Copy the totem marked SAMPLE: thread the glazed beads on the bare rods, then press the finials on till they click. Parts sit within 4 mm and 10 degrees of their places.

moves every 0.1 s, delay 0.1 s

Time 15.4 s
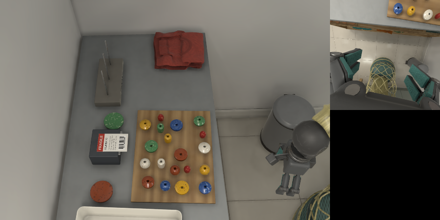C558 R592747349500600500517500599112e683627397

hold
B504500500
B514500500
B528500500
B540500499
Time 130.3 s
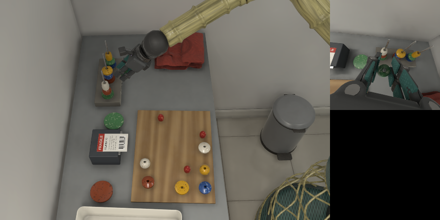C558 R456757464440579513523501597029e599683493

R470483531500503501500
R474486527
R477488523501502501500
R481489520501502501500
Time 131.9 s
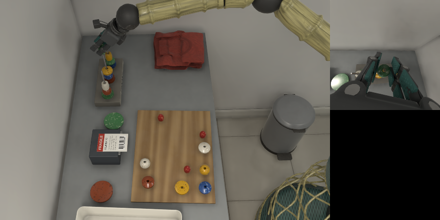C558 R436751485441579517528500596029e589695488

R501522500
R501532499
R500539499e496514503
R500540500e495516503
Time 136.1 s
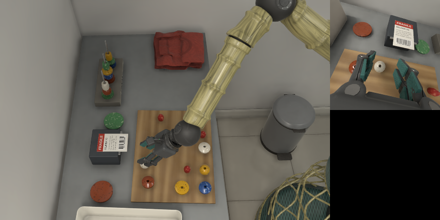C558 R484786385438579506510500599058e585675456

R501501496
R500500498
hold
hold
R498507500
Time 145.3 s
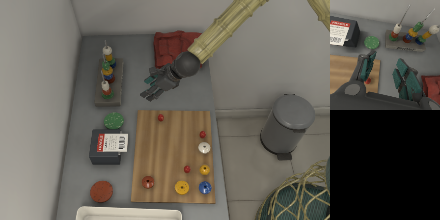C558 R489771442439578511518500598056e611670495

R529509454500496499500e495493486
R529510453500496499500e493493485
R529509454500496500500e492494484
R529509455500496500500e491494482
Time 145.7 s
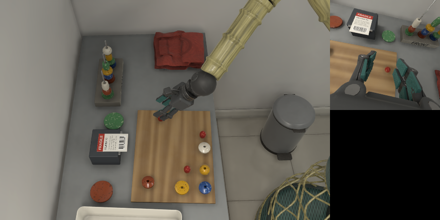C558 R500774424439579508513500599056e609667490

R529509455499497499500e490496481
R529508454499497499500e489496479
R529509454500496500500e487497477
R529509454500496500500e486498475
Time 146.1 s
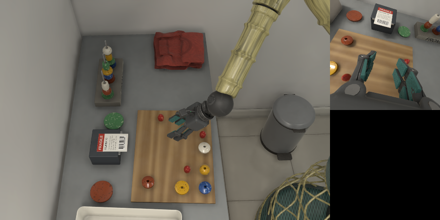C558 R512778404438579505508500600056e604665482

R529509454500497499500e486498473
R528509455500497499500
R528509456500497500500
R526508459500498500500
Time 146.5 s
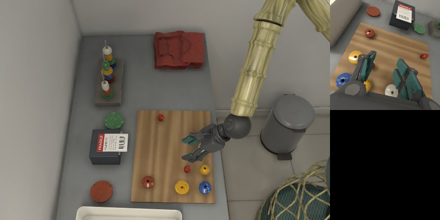C558 R526783382438579502503500600056e597664466

R524507463499498500500
R521506468499498500500
R518505473
R514505478500499500500e492503482
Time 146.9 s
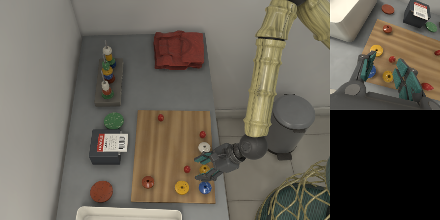C558 R535785368438578500500501600056e593663457

R510503483e494503488
R507502489
R504501494
R502500496
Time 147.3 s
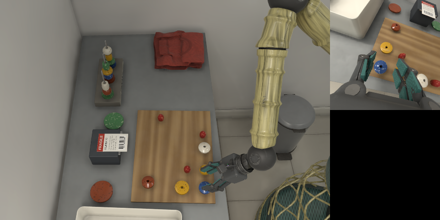C558 R540787360438578499500500600056e590664450

hold
hold
R500500500
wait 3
R498508500
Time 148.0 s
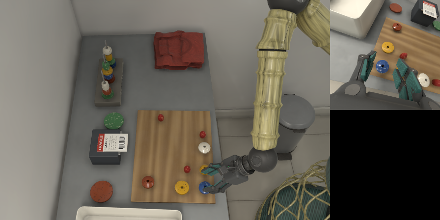C558 R541787359438578499499501600056e590664449

R495516500
R491524500
R490528500
R493523500
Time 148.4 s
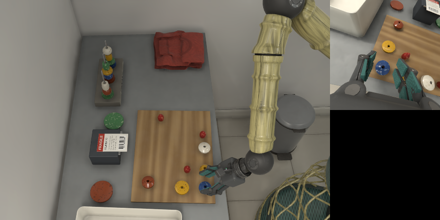C558 R538793359438579499499501600056e587668448

R495514500
R498507500
hold
hold
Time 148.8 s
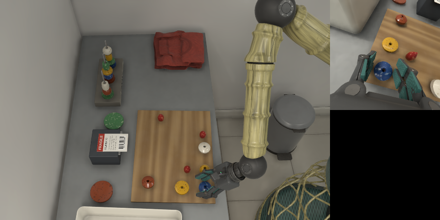C558 R536801359438579499500501600056e583674446

R500499500500500500484
hold
hold
hold
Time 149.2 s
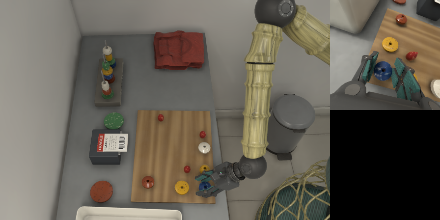C558 R536801359438579499499501600045e583674446

hold
R500500500500500500494
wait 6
R500495500
R499487501
R496474505e513484511
R491463510e519478518
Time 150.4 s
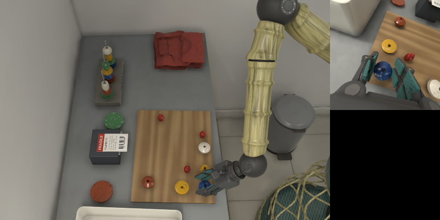C558 R535797360438579499499501600045e584672447

R482460518e523478524
R475464526500501499500e522482527
R469471532500502500500e519489528
R465476535500502500500e515494527
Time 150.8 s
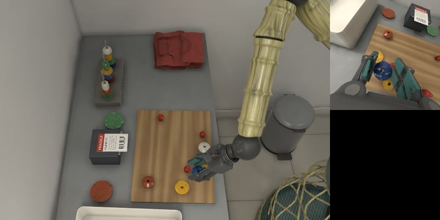C558 R527780369438579500500501600045e593663457

R464480536500503500500e513498525
R464481537e511500523
R465484537500502501500e509502522
R464485538500503501500e507504520
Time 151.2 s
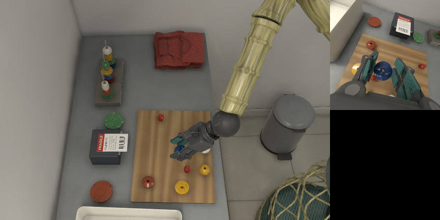C558 R511772385439579502504501600045e599662468

R464486538501503500500e505506518
R464487537501503500500
R464487537500503501500
R464487537500503501500e501509514
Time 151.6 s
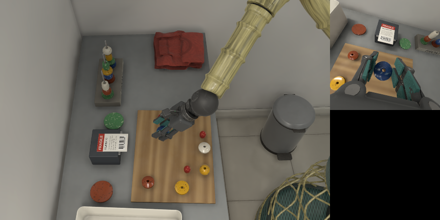C558 R495766402439579505508500600045e601664476

R464487538500503501500e500511514
R463488538500503500500e498511511
R463489538500502500500e496512509
R463489537500502501500e495513508
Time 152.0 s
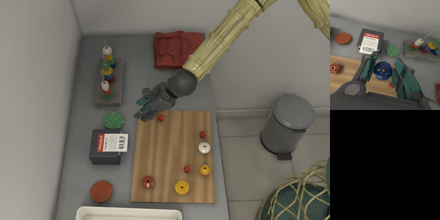C558 R479761419439579507512501599045e601669482

R463488538500503501500e494514507
R464489538501503501500e493515505
R464489537501503501500e492515503
R464489536e490516502
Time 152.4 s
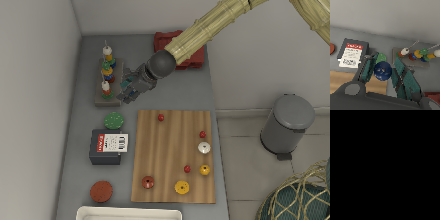C558 R463756436440579509516500599045e599675485

R464488536500502501500e489517501
R466490534500502501500e488518499
R470491530
R474491526500501501500
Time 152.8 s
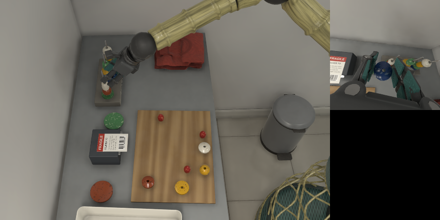C558 R446752454440579511519501598045e593685486

R478492521
R482493517501501501500
R487496513
R491496509
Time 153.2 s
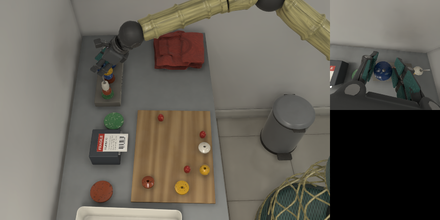C558 R439749461440579512520500598045e589689484

R495497505
R497498501
hold
R500499499
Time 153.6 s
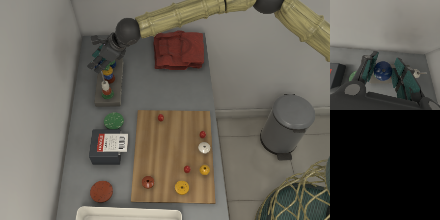C558 R437748464439579512520500598045e588690483

hold
hold
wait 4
R501507499e499505503
R500514499
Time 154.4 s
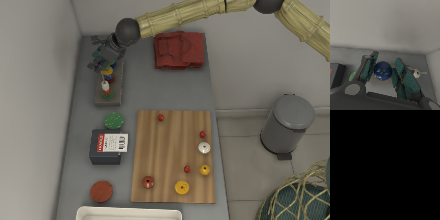C558 R437748464439579512520500598045e588690483

R500515500
R500512500
R501516499
R501523499
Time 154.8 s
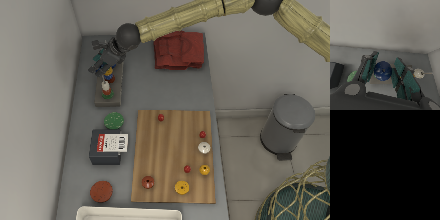C558 R437755464439579512520500598045e587693483

R500532500e496513503
R500536500e495516503
R500529500
R501518499
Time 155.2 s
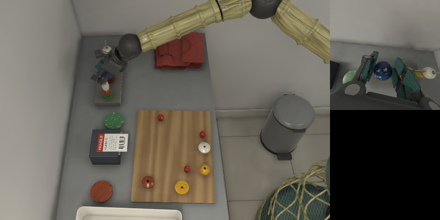C558 R436769464439579512520500598045e585699484

R501507499
hold
hold
hold
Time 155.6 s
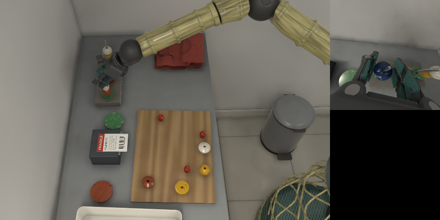C558 R437772463439579512520500598045e585699484

R500500499500500500512
hold
hold
hold
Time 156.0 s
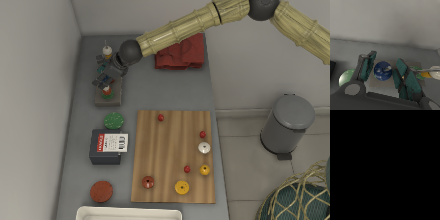C558 R437773463439579512520500598058e585700484

hold
hold
R506497499
R513493497
R526488493e517479513
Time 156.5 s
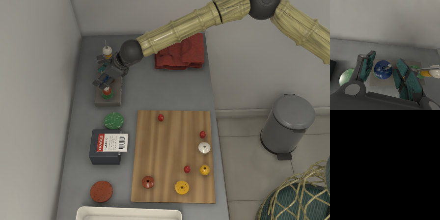C558 R438772463439579512520500598057e585699485

R538486487e523473517
R545486479e526469515
R546490473500498499500e524470511
R545496467500497499500e521474507
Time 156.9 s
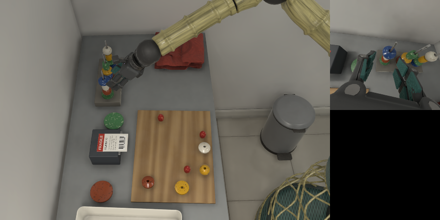C558 R455767456439578512519500598057e595687491

R543500465500498499500e517478503
R542504463500498499500e513481500
R541505461500497499500e511483498
R541507461500497499500e509485496
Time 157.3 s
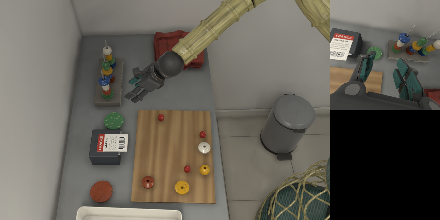C558 R473767441438578510516500599057e603677492

R540509462500497499500e507487495
R540511462499496499500e504489495
R540511462499496499500e503490494
R541512462500497499500e500492492
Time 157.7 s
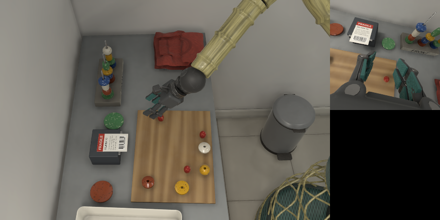C558 R491771424438578506511501599057e606671491

R541513462500497499500e498494490
R540513462500497499500e497495489
R540513462500497499500e495496488
R539513462500497499500e493496486
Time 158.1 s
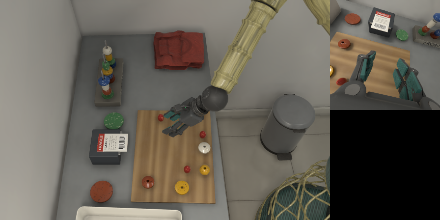C558 R508776408438578504506500600057e606667487

R539512463500497499500e491497485
R538512464500497500500
R537512466500497500500
R534511469
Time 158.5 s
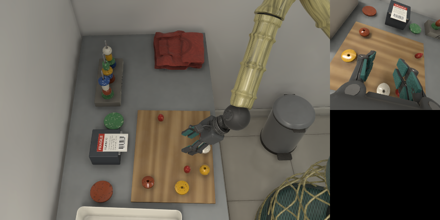C558 R525782392438578501502500600057e602666480

R529510472500498499500
R524508477
R520507482
R515505486
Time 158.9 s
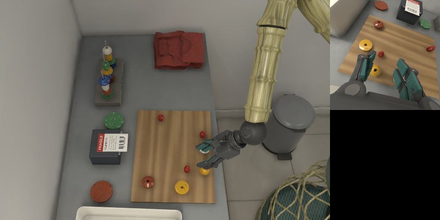C558 R538786380438579500500500600057e597665470

R511503490
R506502494
R503501497
hold
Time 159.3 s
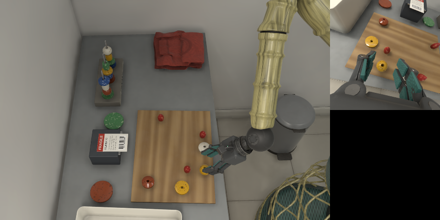C558 R541787377438579500500500600057e596665467

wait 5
R500500500
hold
hold
R498507500e495509503
R495516500e489515501
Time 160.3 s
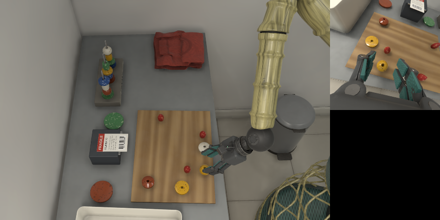C558 R541787377438579500500500600057e595665467

R491524500
R490527499
R492523499
R495515500
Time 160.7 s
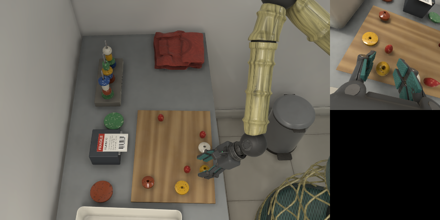C558 R538798377439579500500500600057e589673466

R498507500
hold
hold
R500499500500499500475
hold
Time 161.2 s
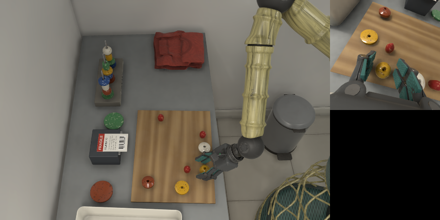C558 R537800377439579500500500600057e587676466

R500500500
hold
hold
hold
R500494500500500500493
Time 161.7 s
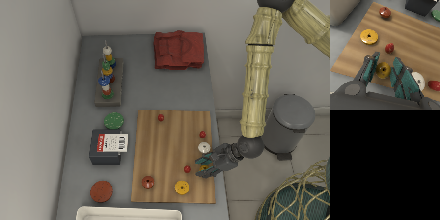C558 R537800377439579499499500600038e587676466

R499486500500500500504
R496473503
R490463508500501500500
R481460517
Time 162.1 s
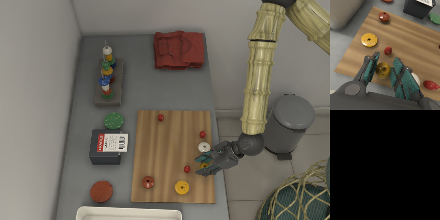C558 R535792378438579499499500600038e594669468

R472463524500502500500
R466470529e520491522
R463475531500502500500e515497522
R461479533500503501500e512500519
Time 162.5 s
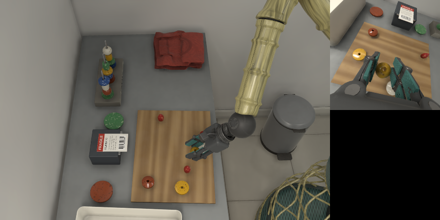C558 R523777389439579501501500600038e603664477

R461482534500503501500
R461484534500503500500
R460484533500503500500
R460485534500503501500e502507511
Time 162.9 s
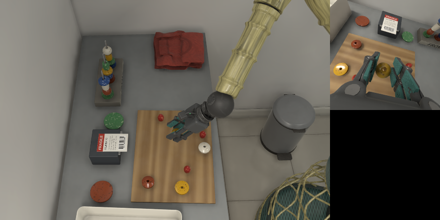C558 R508770402439579503505501600038e605664482

R460485534500503501500e500509512
R460486534500503501500e498509509
R460487534501503501500e496510506
R460488534501503501500e495511505
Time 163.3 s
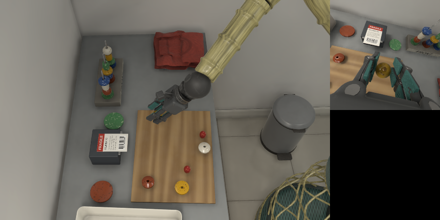C558 R490764417439579505509501600038e606667486

R460487534500503500500e493512504
R460488534500503500500e491513503
R460488534500503501500e490514501
R460488533500503501500e489515500
